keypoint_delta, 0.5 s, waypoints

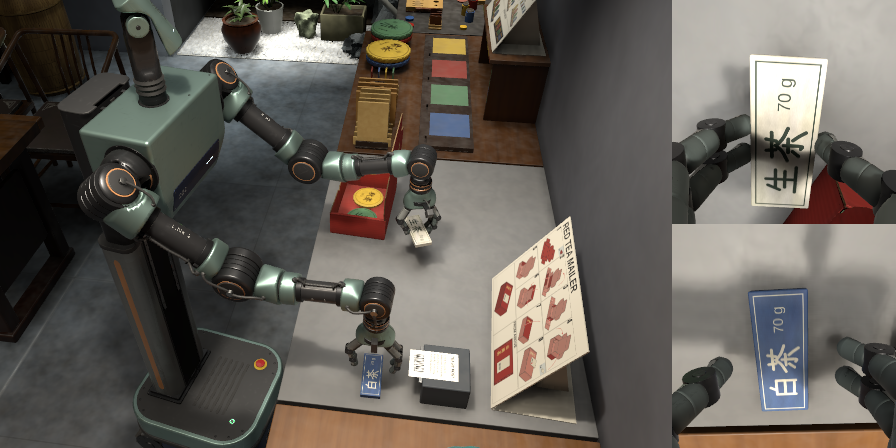R 79 1207 846, 0 100 0, 99 0 -12, 75, tips 0 -47 145, 12 46 147, -12 46 146. L 220 1140 1255, 3 100 2, -98 3 -21, 43, tips 0 30 145, 12 -30 146, -12 -30 146. Base. Camera 2054, -1 67 75, 100 1 0

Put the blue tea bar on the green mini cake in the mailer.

R495533494517500498485500503t500511500i500491500m500490500 L500500499515499504486500498t500485497i500512497m500511498 B500500500
